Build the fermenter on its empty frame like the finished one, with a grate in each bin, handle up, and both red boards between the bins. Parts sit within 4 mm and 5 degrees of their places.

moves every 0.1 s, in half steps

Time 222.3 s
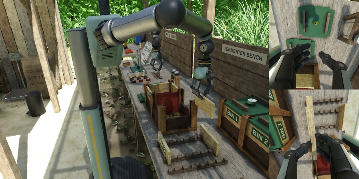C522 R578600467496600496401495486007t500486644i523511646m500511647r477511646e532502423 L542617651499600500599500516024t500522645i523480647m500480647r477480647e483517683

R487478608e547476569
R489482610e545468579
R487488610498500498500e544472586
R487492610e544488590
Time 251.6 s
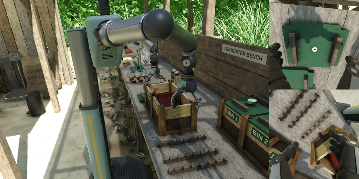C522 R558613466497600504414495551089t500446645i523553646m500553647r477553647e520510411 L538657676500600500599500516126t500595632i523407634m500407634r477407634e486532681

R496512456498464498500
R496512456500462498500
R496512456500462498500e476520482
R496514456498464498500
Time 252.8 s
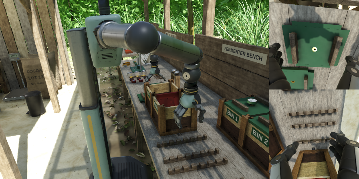C522 R557622442500600500401500485089t500445645i523553646m500553647r477553647e506518402 L538657676500600500599500516126t500595632i523407634m500407634r477407634e486532681

hold
hold
R498500500 L501512496
L503526493
L501528494500502502500
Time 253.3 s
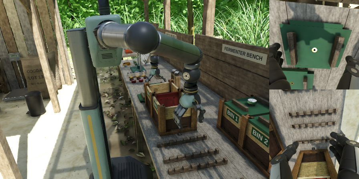C522 R557622443500600500401500485089t500445645i523553646m500553647r477553647e506518402 L538660675500600500599500516126t500595632i523407634m500407634r477407634e488533681

L500524498t500499501i500502502m500502502
L500516498500500500500t500495503i500506504m500506504r500504502
L498508500t500495504i500505504m500505504
Li500505504m500505504r500504503
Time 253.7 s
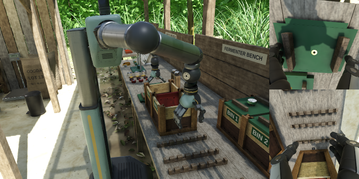C522 R557622443500600500401500485089t500445645i523553646m500553647r477553647e506518402 L538664675499600500599501516126t500592634i523411637m500411637r477409636e490535679

Li500504503m500505503r500505503
Lt500496503i500505504m500505504r500505504
Lt500496504i500506504m500505504r500505504
Lt500496503i500506504m500505503r500504503
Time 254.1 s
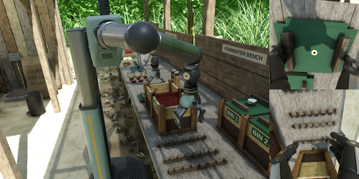C522 R557622443500600500401500485089t500445645i523553646m500553647r477553647e506518402 L538664675499600500599501516126t500589636i523415640m500415640r477413639e490535679

Lt500494503i500501500m500500499r500505503
Lt500498501r500506504
Lt500497502i500504502m500503502r500501501
Lt500486507i500511505m500511505r500507503
Lt500473511i500518508m500518508r500514506
Lt500463512i500522508m500522508r500520507
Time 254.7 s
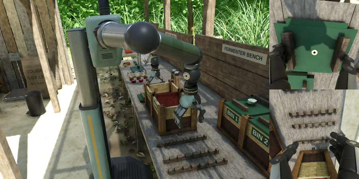C522 R557622443500600500401500485089t500445645i523553646m500553647r477553647e506518402 L538664675499600500599501516126t500586638i523417641m500417641r477417641e490535679

Li500522508r500518507
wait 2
L498482498
L499460496
L500432488
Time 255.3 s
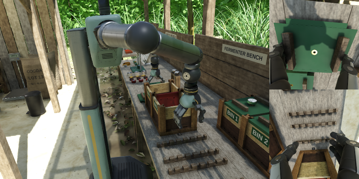C522 R557622443500600500401500485089t500445645i523553646m500553647r477553647e506518402 L539660675499600500599501516126t500585639i523418642m500418642r477418642e488533680

L499412472
L499410449
L502418431
L504428418
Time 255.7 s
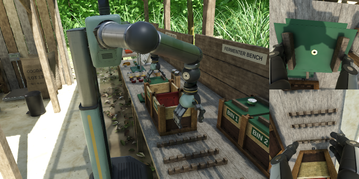C522 R557622443500600500401500485089t500445645i523553646m500553647r477553647e506518402 L539642665500600500599500516126t500585639i523418642m500418642r477418642e482528683

L505432412e520484497
L505436412e528480495
L506434410
L502436410
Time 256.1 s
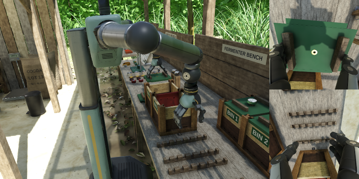C522 R557622443500600500401500485089t500445645i523553646m500553647r477553647e506518402 L540630648500600500599500516126t500585639i523418642m500418642r477418642e486524682

L502436408
L504438408
L506444406e568472472
L507454399e582456461
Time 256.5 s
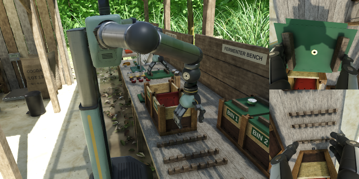C522 R557622443500600500401500485089t500445645i523553646m500553647r477553647e506518402 L541616626499600500599501516126t500585639i523418642m500418642r477418642e498520678

L504464398500500500500e589450450
L504474396e590466444
L505484391e593468431
L505494391e592468421
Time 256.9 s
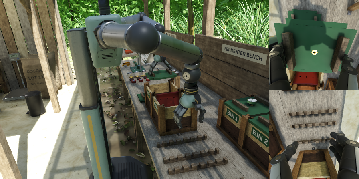C522 R557622442500600500401500485089t500445645i523553646m500553647r477553647e506518402 L543611603499600501599501516126t500585639i523418642m500418642r477418642e518512665

L505496391t500466511i500522508m500522508r500516506e588478409
L505496389e579492409
L505496391498500498500e567500411
L503496392e561502406
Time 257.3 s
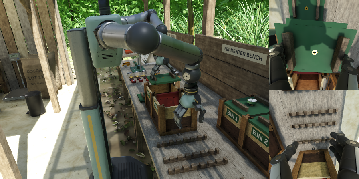C522 R557622442500600500401500485089t500445645i523553646m500553647r477553647e506518402 L544610579499600501599500516126t500585639i523418642m500418642r477418642e535509644

L504496394e554502401
L504498394e546502394
L504498394e537484388
L504496396e527480388
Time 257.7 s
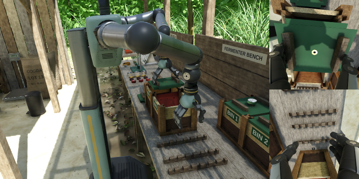C522 R557622442500600500401500485089t500445645i523553646m500553647r477553647e506518402 L546611559499600501599500516126t500585639i523418642m500418642r477418642e545508621

L504496396e520494395
L504496396e514508398
L504496396e507506399
L503498402
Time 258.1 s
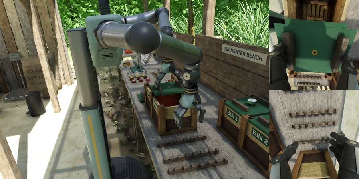C522 R557622442500600500401500485089t500445645i523553646m500553647r477553647e506518402 L547611532499600501599500516126t500585639i523418642m500419642r477418642e548507598

L503498412
L501502437
L500508464
L500504486
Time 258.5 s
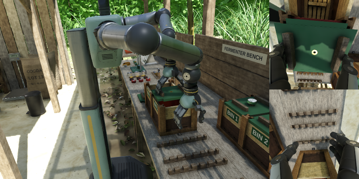C522 R557622442500600500401500485089t500445645i523553646m500553647r477553647e506518402 L548612518500600501599500516126t500585639i523418642m500419642r477418642e547510584

L498500498
hold
hold
hold
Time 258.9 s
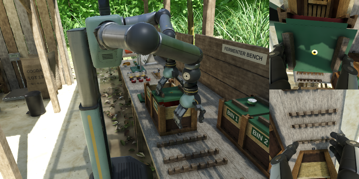C522 R557622442500600500401500485089t500445645i523553646m500553647r477553647e506518402 L548612517500600500599500516126t500585639i523418642m500419642r477418642e547510583

hold
hold
L497496505
L497496507t500467511i500523508r500515506
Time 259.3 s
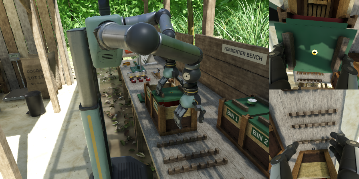C522 R557622442500600500401500485089t500445645i523553646m500553647r477553647e506518402 L548612517500600500599500516126t500585639i523418642m500419642r477418642e547510583

hold
hold
hold
L500504500
L502510500
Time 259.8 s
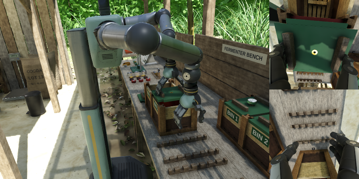C522 R557622442500600500401500485089t500445645i523553646m500553647r477553647e506518402 L548613517500600500599500516126t500586639i523419642m500419642r477418642e547510583

L500514500
L500514502500500500500
L498516502
L498516502
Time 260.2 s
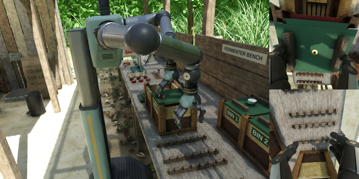C522 R557622442500600500401500485089t500445645i523553646m500553647r477553647e506518402 L549617517500600501599500516126t500586639i523419642m500419642r477418642e548513582

L496518501
L496516501500500500500
hold
L498500502
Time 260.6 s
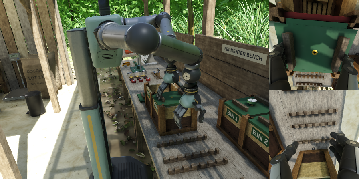C522 R557622442500600500401500485089t500445645i523553646m500553647r477553647e506518402 L549620517499600501599501516126t500586639i523419642m500419642r477418642e548515582

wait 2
Lt500484507i500511505m500511505r500507503
Lt500499500i500500501m500500501r500500501
Lt500501500i500499500m500499500r500499500
Lt500501500i500500499m500500499r500500499
Lt500501500i500501499m500500499r500500499
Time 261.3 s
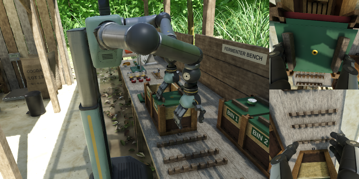C522 R557622442500600500401500485089t500445645i523553646m500553647r477553647e506518402 L549620517499600501599501516126t500589637i523416641m500416641r477416641e548515582

L498496502t500497502i500502501m500502501r500502501
L498478502t500500499i500498499m500498499r500498499
L499458506t500504496i500494496m500495496r500494496
L505442519t500508493i500490493m500490493r500490493
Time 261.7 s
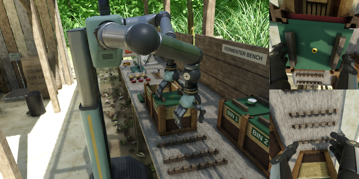C522 R557622442500600500401500485089t500445645i523553646m500553647r477553647e506518402 L549617517500600501599500516126t500588638i523416641m500416641r477416641e548513583

L515440540
L528456568t500504497i500495496e501462561
L537476593
L539490605
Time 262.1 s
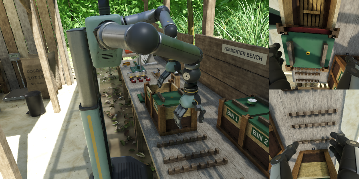C522 R557622442500600500401500485089t500445645i523553646m500553647r477553647e506518402 L555607530500600501599500516126t500595632i523407634m500407634r477407634e548505596

L534498610
L523500610
L516498611
L507498610e475490590
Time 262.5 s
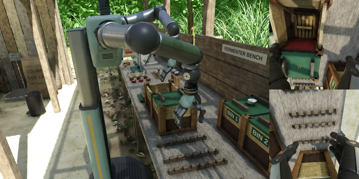C522 R557622442500600500401500485089t500445645i523553646m500553647r477553647e506518402 L561607554499600500599500516126t500595632i523407634m500407634r477407634e545504618

L498498612e469490587
L487498612e461494590
L477500612e454498594
L466500608
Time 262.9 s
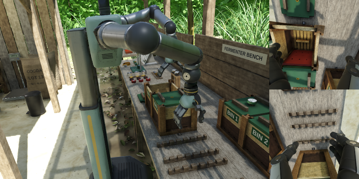C522 R557622442500600500401500485089t500445645i523553646m500553647r477553647e506518402 L559607578500600500599500516126t500595632i523407634m500407634r477407634e536502639

L456500605
L447500601
L439502594
L432516587e426514574
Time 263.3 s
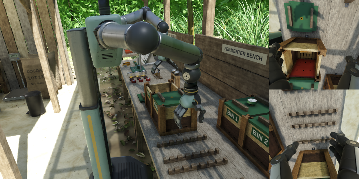C522 R557622442500600500401500485089t500445645i523553646m500553647r477553647e506518402 L550607597500600500599500516126t500595632i523407634m500407634r477407634e521504660

L432534577e430524565
L438560564
L446582550e453568543
L452594539e459580534
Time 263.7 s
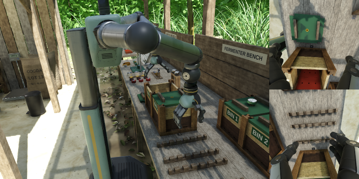C522 R557622442500600500401500485089t500445645i523553646m500553647r477553647e506518402 L535619613500600500599500516126t500595632i523407634m500407634r477407634e508513672

L456596536e462574527
L457598534e465566518
L459600530500500498500e468558514
L465596522e479552506
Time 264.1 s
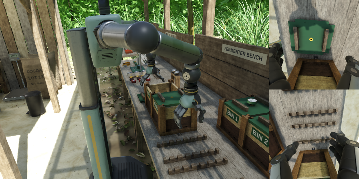C522 R557622442500600500401500485089t500445645i523553646m500553647r477553647e506518402 L526641621499600500599501516126t500595632i523407634m500407634r477407634e500528676

L473586517e487548498
L483566509e491542497
L492544503
L498522500
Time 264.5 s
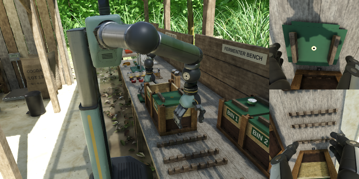C522 R557622443500600500401500485089t500445645i523553646m500553647r477553647e506518402 L522656623500600500599500516126t500595632i523407634m500407634r477407634e498537676

L498506500
hold
hold
hold
